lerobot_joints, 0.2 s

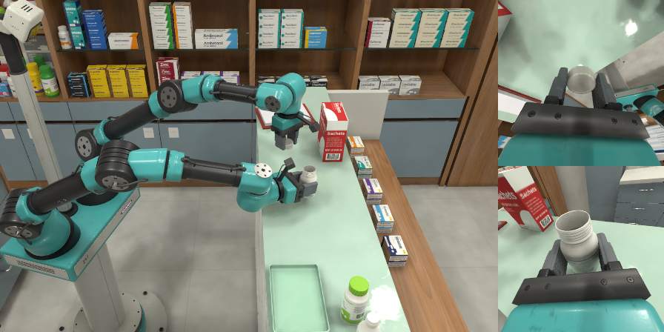R joints -14 53 56 83 24 72, 873 52 82, 72 68 -13, 69 -73 1, 50. L joints -16 53 36 -19 97 161, 775 188 125, 0 -1 -100, -54 -84 1, 43. Camera 993 -976 903, -23 77 -60, 96 28 0
{"right_j1.pos": -14.4, "right_j2.pos": 53.4, "right_j3.pos": 56.4, "right_j4.pos": 83.1, "right_j5.pos": 23.6, "right_j6.pos": 72.3, "right_grip.pos": 53, "left_j1.pos": -15.5, "left_j2.pos": 52.6, "left_j3.pos": 35.9, "left_j4.pos": -19.0, "left_j5.pos": 96.6, "left_j6.pos": 161.3, "left_grip.pos": 45}

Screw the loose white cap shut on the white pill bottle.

{"right_j1.pos": -17.1, "right_j2.pos": 53.3, "right_j3.pos": 59.7, "right_j4.pos": 84.8, "right_j5.pos": 26.8, "right_j6.pos": 69.7, "right_grip.pos": 43, "left_j1.pos": -15.0, "left_j2.pos": 51.2, "left_j3.pos": 35.7, "left_j4.pos": -19.1, "left_j5.pos": 97.8, "left_j6.pos": 161.8, "left_grip.pos": 35}
